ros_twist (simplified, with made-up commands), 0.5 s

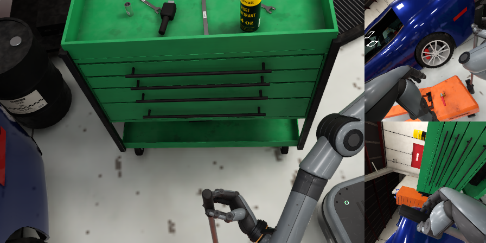R 711 -107 872, 89 -27 37, -21 -96 -20, 20, tips 16 23 124, 25 59 124, 6 59 123, -14 57 120. L 556 244 920, 0 0 -100, -100 0 0, 96, tips 17 13 122, 29 -106 123, 6 -107 125, -18 -107 121. Camera 753 206 1907, -3 -49 -87, -95 28 -12

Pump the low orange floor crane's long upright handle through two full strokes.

right_twist: {linear: {x: -0.043, y: -0.207, z: -0.067}, angular: {x: 0.36, y: -0.07, z: -0.04}}
right_gripper: {position: 0.005}
right_thumb: {thumb_x: 0.000, thumb_y: 0.000, thumb_z: 0.000}
right_index: {index_x: 0.000, index_y: 0.002, index_z: 0.001}
right_middle: {middle_x: 0.000, middle_y: 0.000, middle_z: 0.000}
right_ring: {ring_x: 0.000, ring_y: 0.000, ring_z: 0.000}
left_twist: {linear: {x: 0.000, y: 0.000, z: 0.000}, angular: {x: 0.00, y: 0.00, z: 0.00}}
left_gripper: {position: 0.096}
left_thumb: {thumb_x: 0.000, thumb_y: 0.000, thumb_z: 0.000}
left_index: {index_x: 0.000, index_y: 0.000, index_z: 0.000}
left_middle: {middle_x: 0.000, middle_y: 0.000, middle_z: 0.000}
left_ring: {ring_x: 0.000, ring_y: 0.000, ring_z: 0.000}
